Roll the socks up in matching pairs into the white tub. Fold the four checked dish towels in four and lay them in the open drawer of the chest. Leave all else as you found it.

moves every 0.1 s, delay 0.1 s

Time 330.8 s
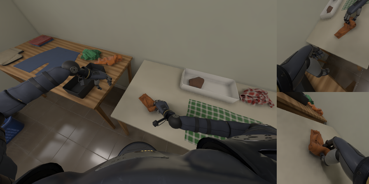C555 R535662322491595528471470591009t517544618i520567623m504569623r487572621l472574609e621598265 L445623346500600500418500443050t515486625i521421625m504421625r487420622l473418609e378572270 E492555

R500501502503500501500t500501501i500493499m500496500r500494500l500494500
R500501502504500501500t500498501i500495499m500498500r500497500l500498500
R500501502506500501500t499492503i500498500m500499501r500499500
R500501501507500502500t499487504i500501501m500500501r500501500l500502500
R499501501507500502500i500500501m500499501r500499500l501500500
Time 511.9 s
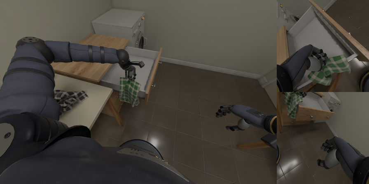C555 R599605281500600500478500597041t514519624i521574625m504575625r488575622l472577609e632535186 L489624362492597475469474408000t519454622i530442626m504440626r487446621l472445610e412548325 E518555

L504501515
L504500515499500500500i491521491
L504500513i495523490
L502500508
hold
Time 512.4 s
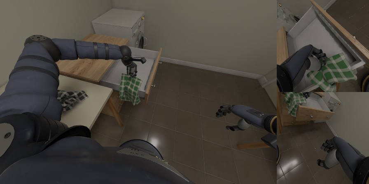C555 R599605281500600500478500597041t514519624i521574625m504575625r488575622l472577609e632535186 L491624369492596474470473409000t518453622i526440626m504440626r487447622l472445610e416548327 E518555

hold
hold
Li495524489
hold
hold
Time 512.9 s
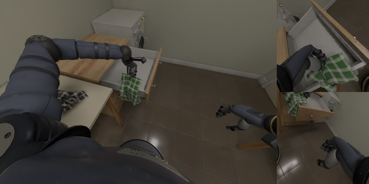C555 R599605281500600500478500597041t514519624i521574625m504575625r488575622l472577609e632535186 L491624369492596474470473409000t517453622i525440626m504440626r487447622l472445610e416548327 E518555

hold
hold
hold
hold
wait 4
B506500500
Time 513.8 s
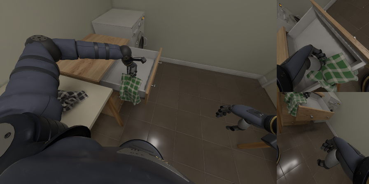C555 R599605281500600500478500597041t514519624i521574625m504575625r488575622l472577609e632535186 L491624369492596474470473409000t517453622i526440626m504440626r487447622l472445610e416548327 E518555

B519500500
B535500500
B546500500
B551500499
B549500499
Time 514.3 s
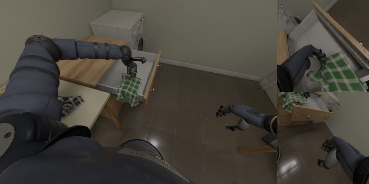C555 R599605281500600500478500597041t514519624i521574625m504575625r488575622l472577609e633535188 L491624369492596474470473409000t517453622i526440626m504440626r487447622l472445610e417548330 E518555

B540500499
B526500500
hold
hold
hold
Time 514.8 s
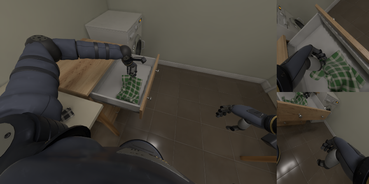C555 R599605281500600499478501597041t514519624i521574625m504575625r488575622l472577609e631535185 L491624369492596474470472409000t517453622i526440626m504440626r487447622l472445610e416548326 E518555

hold
hold
hold
hold
hold
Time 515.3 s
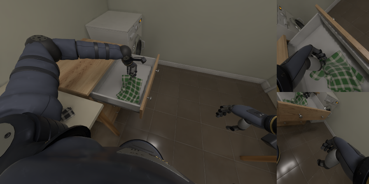C555 R599605281500600500478500597041t514519624i521574625m504575625r488575622l472577609e632535186 L491624369492596474470473409000t517453622i526440626m504440626r487447622l472445610e416548327 E518555

hold
hold
L498494495501500500500
L496488490503501499500
L495484489504501498500
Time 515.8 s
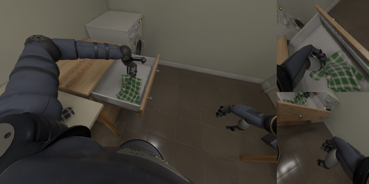C555 R599605281500600500478500597041t514519624i521574625m504575625r488575622l472577609e632535186 L491623368492596475470473408000t517453622i526440626m504440626r487447622l472445610e415547327 E518555

L495484489504501499500
L495485488504501499500
L495485488504501499500
L494484488504501499500
L494484488504502498500
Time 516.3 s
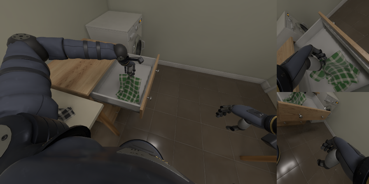C555 R599605281500600500478500597041t514519624i521574625m504575625r488575622l472577609e632535186 L488615363494598483468481407000t517453622i526440626m504440626r487447622l472445610e408544322 E518555

L494483488503505498500
L493483488503508499500
L492481488503510498500
L492479487503512498500e481494484
L491479486503513498500e482493483
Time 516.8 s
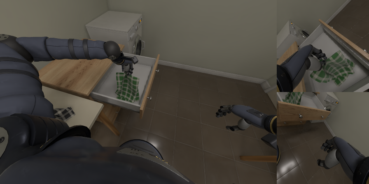C555 R599605281500600500478500597041t514519624i521574625m504575625r488575622l472577609e632535186 L484604356496599491455490411000t517453622i526440626m504440626r487447622l472445610e397542314 E518555

L491479487503514498500
L491480488503515497500
L492482489503515497500
L493486491503515498500
L495491493503516498500
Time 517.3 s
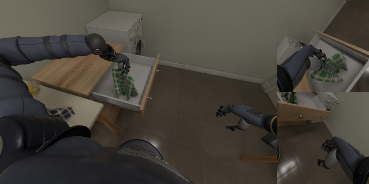C555 R599605281500600500478500597041t514519624i521574625m504575625r488575622l472577609e632535186 L480595350498600497435497424000t518453622i526440626m504440626r487447622l472445610e388541306 E518555

L497495496501516499500
L498498498500516499500
L498499499500517500500
L498499499500517500500
L498499498500516500500
